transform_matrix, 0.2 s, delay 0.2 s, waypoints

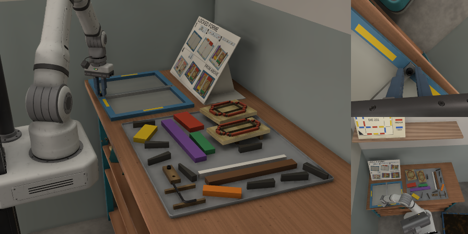R 303 412 37, 0 -1 -100, -73 68 0, 20. Base. Camera -35 -1199 692, 35 83 -43, 92 -39 -1
matrix: -0.679 -0.734 -0.002 0.303 -0.734 0.679 -0.009 0.412 0.008 -0.005 -1.000 0.037; gripper: 0.020
base: 0.000 0.000 0.000

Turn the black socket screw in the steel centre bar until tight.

matrix: -0.682 -0.731 -0.002 0.302 -0.731 0.682 -0.009 0.412 0.008 -0.005 -1.000 0.037; gripper: 0.008
